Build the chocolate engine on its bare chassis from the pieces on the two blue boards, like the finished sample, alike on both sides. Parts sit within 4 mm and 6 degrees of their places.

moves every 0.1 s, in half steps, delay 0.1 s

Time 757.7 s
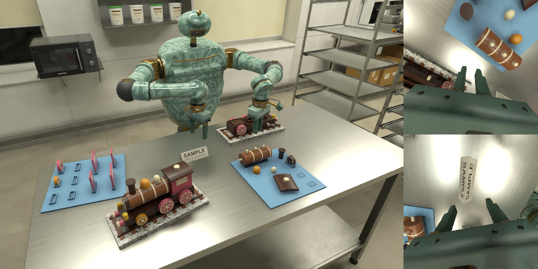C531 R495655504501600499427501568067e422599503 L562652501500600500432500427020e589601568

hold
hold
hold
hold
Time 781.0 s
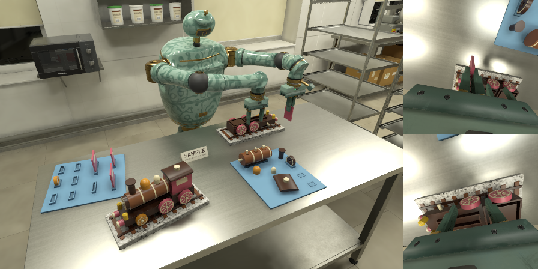C531 R564656538501600501408501461063e493596515 L604640531501600500409501459005e610598601

R430494445500524500500 L435502519
R419498436500528500500 L413504525
R416498433499530502488 L400504528
R415500430499530502500 L397506531
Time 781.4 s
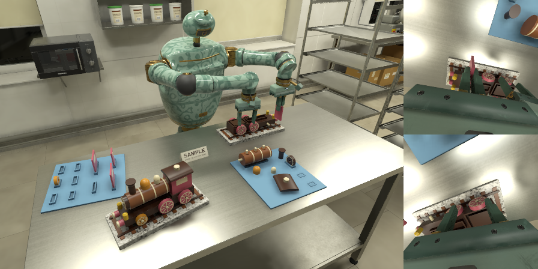C531 R549655526502600500402502479063e476595504 L588641535501600500409501459005e610597603

R415500430499530502500e410508461 L397506531501498503500
R414500432502530501500 L395506530
R415500430502530501500 L398506529e483494473
R417498431499530502500 L412508527e483502473
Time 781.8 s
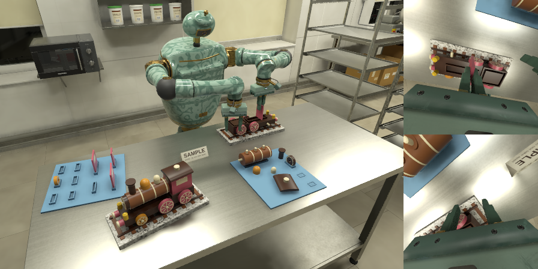C531 R531655511502600501400502501051e456596497 L566642541501600500409501458005e608594599

R416498433499530502500 L432512521e484502476
R416500433499530502500 L458518512
R415500430500530500500 L478520506
R415498430500530500500 L492514503
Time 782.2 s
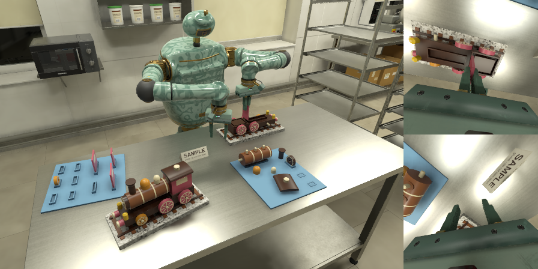C531 R513655496501600500403501523051e437597495 L554646545500600500409500458005e605596595

R417498431499530502500
R416498433499530502500
R417498431500530500500
R415498430500530500500
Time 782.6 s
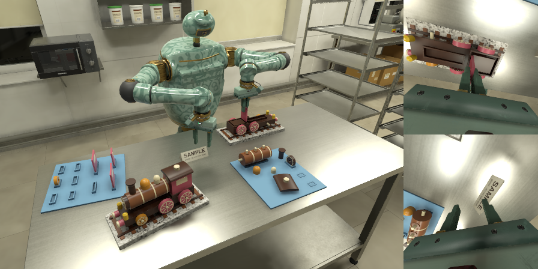C531 R495655481501600500411501545051e422597497 L554647545500600500409500458005e605596595

R417500431499530502500
R417500431499532502500
R416498433499530502500
R416498433500530500500
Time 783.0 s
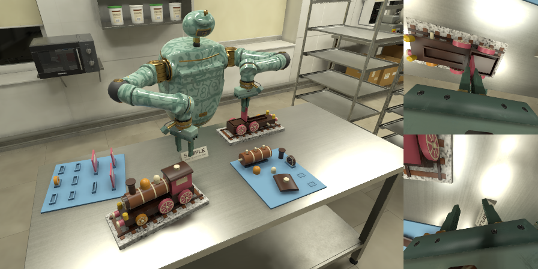C531 R477655466501600500423501564051e412598501 L554647545500600500409500458005e605596595

R418498433498528499500
R426500439497526501500
R437498449499522502500
R457498464499516502500
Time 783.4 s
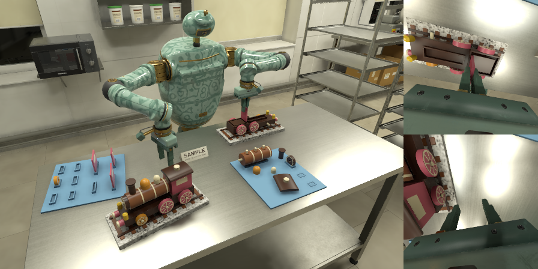C531 R461655452501600500437501578051e407599502 L554647545500600500409500458005e605596595

R475498478500510500500
R487500490
hold
hold
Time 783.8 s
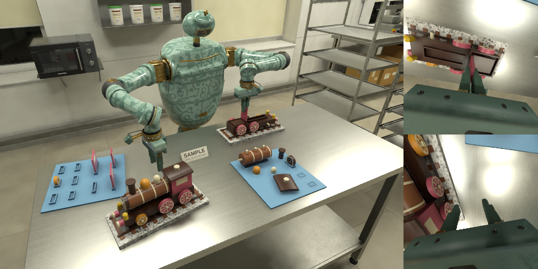C531 R456655447502600500443501582051e407599502 L554647545500600500409500458005e605596595

hold
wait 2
R501498503
hold
hold
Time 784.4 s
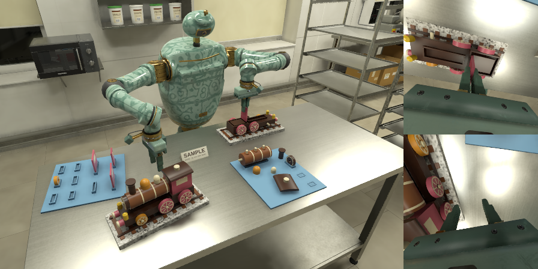C531 R456655448501600500442501582051e407599502 L554647545500600500409500458005e605596595

hold
L500500500
L502502501
L502506501
L499508502
L499510502
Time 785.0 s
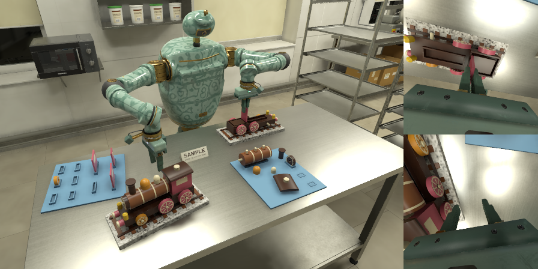C531 R456655448501600500443501582051e407599502 L554648545500600500409500458005e606597595

L499510502
L500510500
L500510500
L499508502
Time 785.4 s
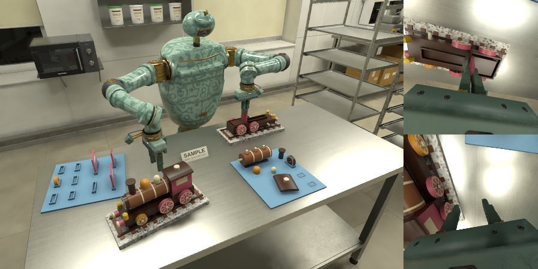C531 R456655448501600500443501582051e407599502 L554651545500600500409500458005e606599595

L499504502
hold
hold
hold
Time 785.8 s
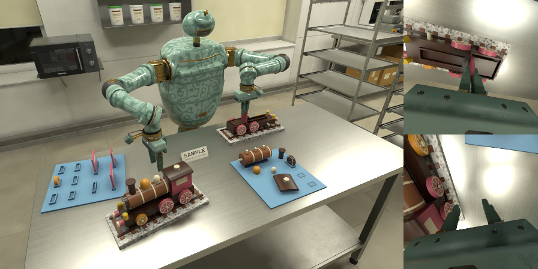C531 R456655448501600500442501582051e407599502 L554651545500600500409500458005e606599595

hold
L500500500500500500511
hold
hold
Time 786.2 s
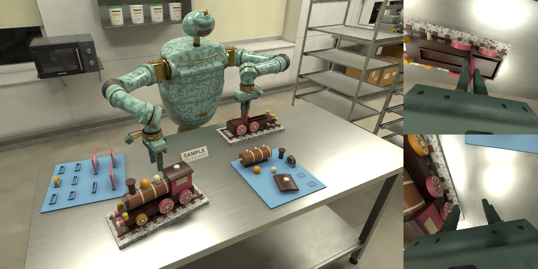C531 R456655448501600500442501582051e407599502 L554651545500600500409500458016e606599595

hold
L499494502
L499484502
L499472502
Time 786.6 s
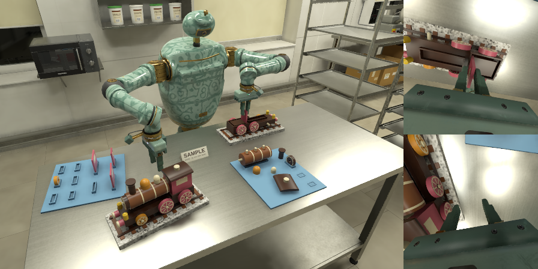C531 R456655448501600500442501582051e407599502 L554650545500600500409500459016e606598595

L504458502500502500500
L516456503500508500500
L537468505500518500500
R502498501 L560486509500528500540e522516534
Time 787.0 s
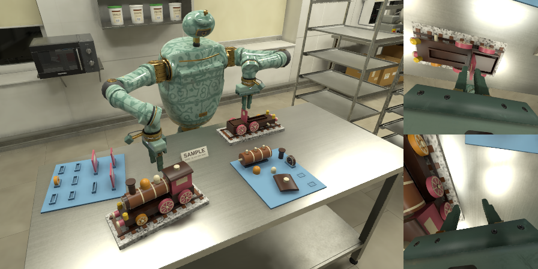C531 R456655448502600500442501582051e407599502 L558642545500600500407500465016e607593598

L583498510500538500540
L596506511500544500540
L599514513500546500514
L593518512501544498500
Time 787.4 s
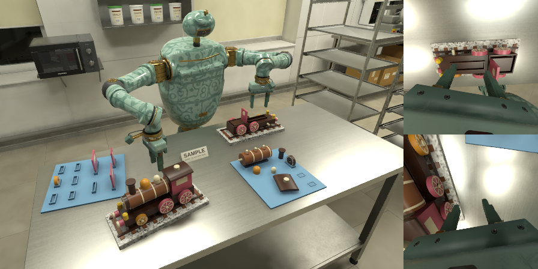C531 R456655448501600500442501582051e407599502 L577643547499600500400499494068e613601609

L581516509501538498500
L563512506499530497500
L541508505499520497500
L524504504500512500500
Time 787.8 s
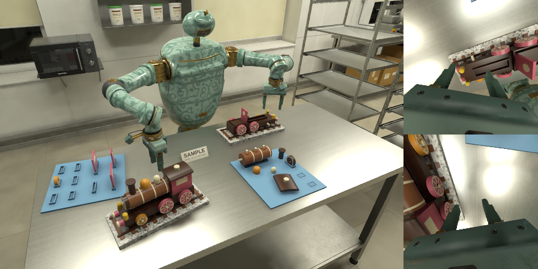C531 R456655448501600500442501582051e407599502 L591646549500600500401500517068e616606615

L508500501500504500500
hold
hold
hold
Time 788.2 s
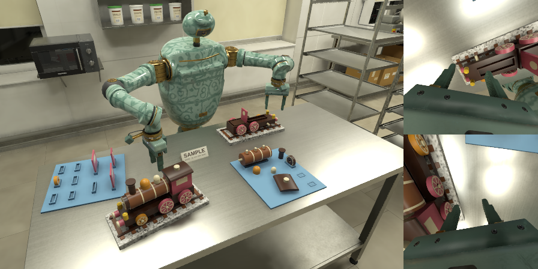C531 R456655448501600500443501582051e407599502 L592646549500600500402500519068e616606615

L499500502
hold
hold
hold
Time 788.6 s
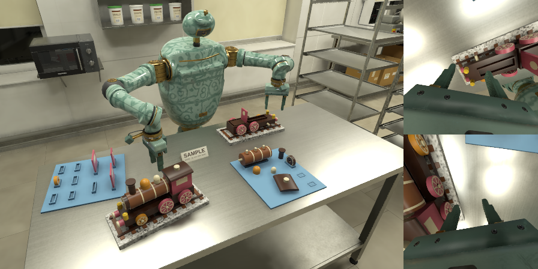C531 R456655448501600500442501582051e407599502 L592646549500600500402500519068e616606615

hold
hold
L500490500e499502497
L503480499500502500500
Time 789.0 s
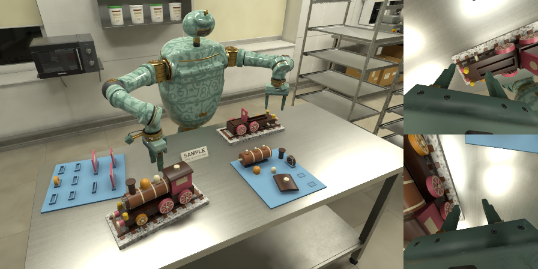C531 R456655448501600500442501582051e407599502 L592646549500600500402500519068e616606615

L516480494500508500500
L531484485500514500500
L550498476500522500500
L566510468500528500500
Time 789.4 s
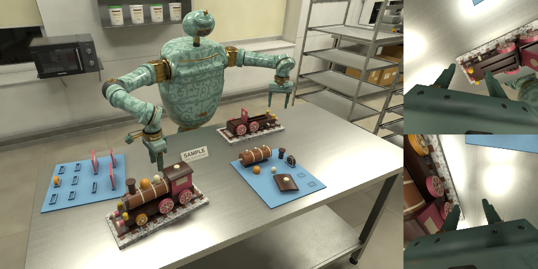C531 R456655448501600500442501582051e407599502 L598643546500600501404500529068e615606614

L568516469500528500500
L560514472499526497500
L544510480499520497500
L527506488498512499500
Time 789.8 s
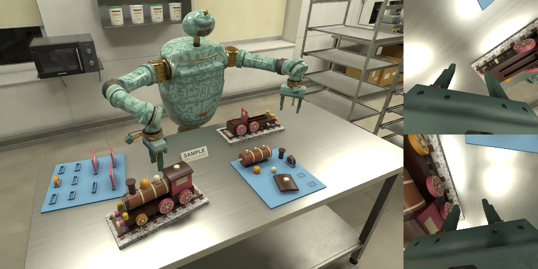C531 R456655448501600500442501582051e407599502 L611646540500600501411499546068e613610609

L513502495498506499500
hold
L500498500
hold
B500499499
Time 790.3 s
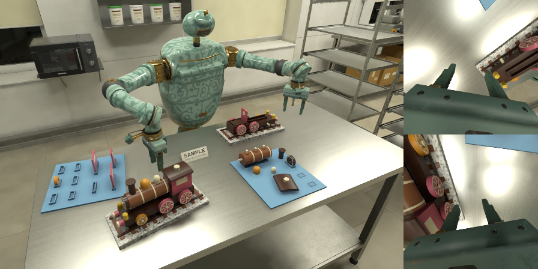C531 R456655448501600500443501582051e407599502 L613647539500600501412500548068e613611609

B500494491
B499484475
B499474457
B498466444
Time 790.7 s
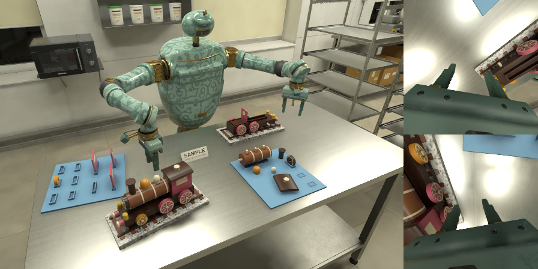C531 R444654447501600500446501584051e394599504 L605647531500600500415500552068e606611596

B497460436
B497459435
B497461437
B498467446
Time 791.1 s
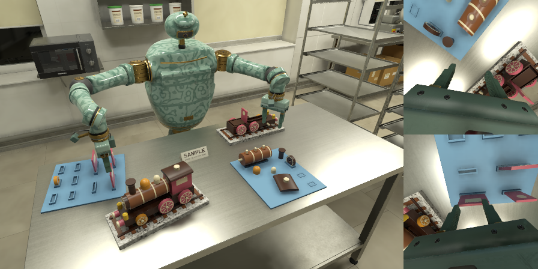C531 R396655449501600500463501593051e358599515 L570646501501600501426500567068e583611565

B499475460
R505496502499500502500 B499486478
hold
hold
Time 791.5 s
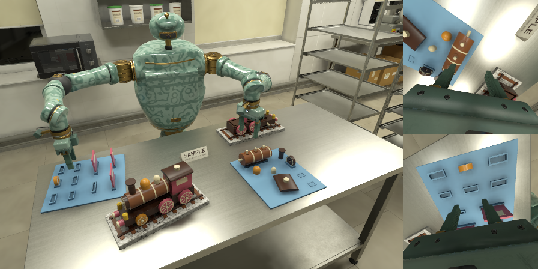C531 R370655453502600499473501596051e343599521 L548646488501600501433500574068e572611554

hold
hold
L496498500
R499498502
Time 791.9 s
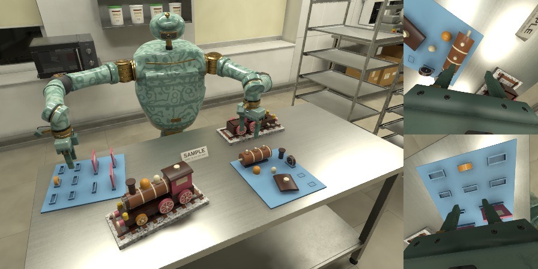C531 R371655453501600499473501596051e344599521 L549646489501600501433500574068e573611554

hold
hold
hold
R494502499 L504506495500506500500
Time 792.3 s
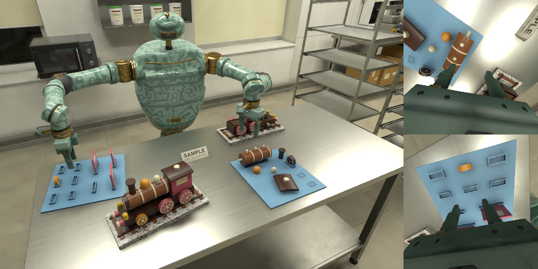C531 R372655453501600499473501596051e344599521 L549647489501600500433500574068e573611554

R484504497 L512516488500512500500
R468512493 L521532477500524500500
R455520489 L529544469500532500500
R440526487 L530556467500534500500
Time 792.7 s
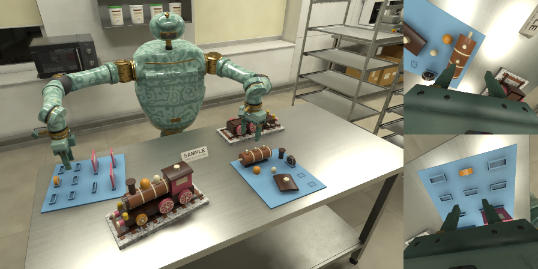C531 R367657452501600499473501596051e343600521 L553652485500600501443499582068e569616552

R433530484 L526558470500530500500
R439532484 L516546483498520499500
R455532489 L507530494
R474526495 L503514499498502499500
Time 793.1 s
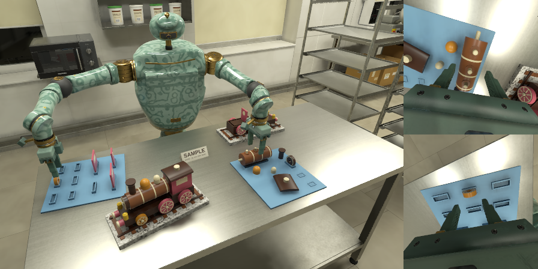C531 R354664448501600500473501596051e344603520 L557662480500600501459499591068e565622550

R489520500
R497510501
R500502500 L501500503
hold
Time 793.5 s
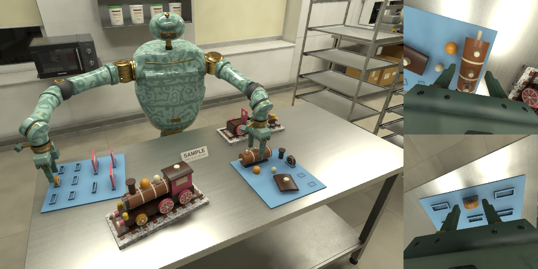C531 R352667448501600499473501596051e344604520 L557664480500600501459499591068e565623550

hold
R502508501 L500510500
R502520501 L500524500
R502528501 L500534500
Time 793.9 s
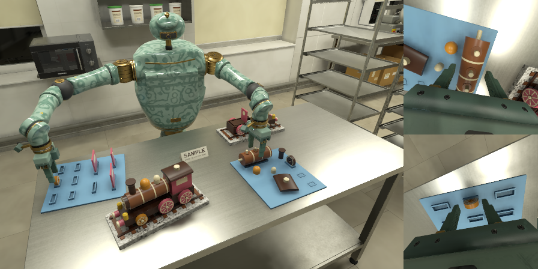C531 R352669448501600499473501596051e345605520 L558665480500600501459499591068e565624550

R500530500 L499536502
R499522502 L499528502
R499512502 L499516502
R499504502 L500506500
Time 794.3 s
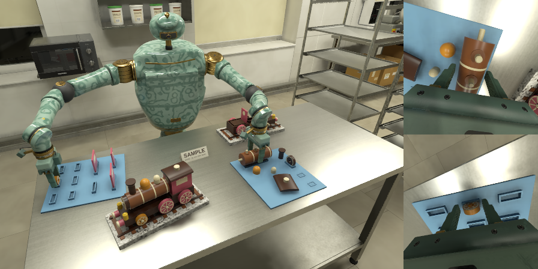C531 R352674448501600499473501596051e345607520 L557672480500600501459499591068e564627551

R499502502499500502481 L500500500498500499479
hold
hold
hold
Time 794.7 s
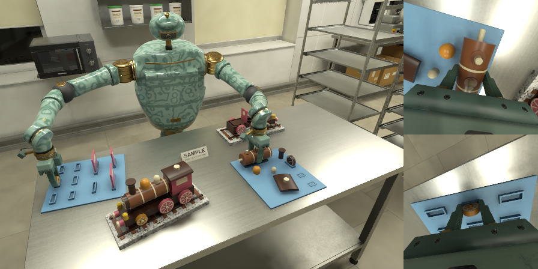C531 R352675448500600499473501596036e345607520 L557673480501600500459500591054e564627551

R499496502
R499488502 L501488503
R500474500 L501476503
R502452501 L499452502
R507436505500498500500 L499438502500504500500
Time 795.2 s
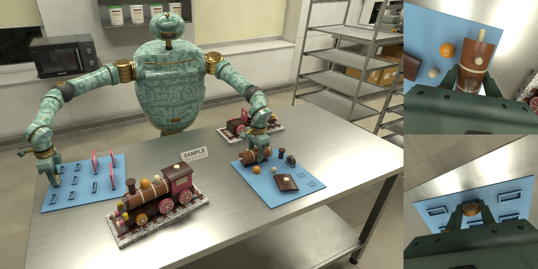C531 R352671448500600499473501596037e344605520 L558670480501600501459500591054e565625551

R527440512501492498500 L499440506500512500500
R552452521500484500500 L500454511500522500500
R578462527500476500500 L502468516500536500500
R592464534500470500500 L504476521500546500500
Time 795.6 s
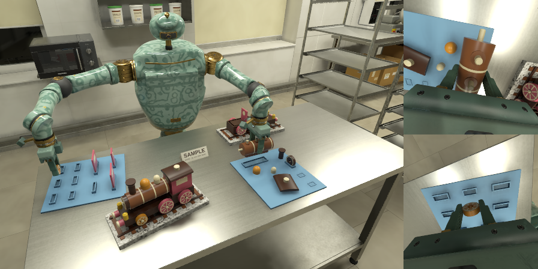C531 R360659451500600499465501594037e342600522 L557659481501600500470500596054e567621551

R600466537501468498500 L505478524500554500500
R603466539501468498500 L502478525500560500500
R603478539503468499500 L501480527500560500500
R606488538503466499500e521490481 L501478527502562501500
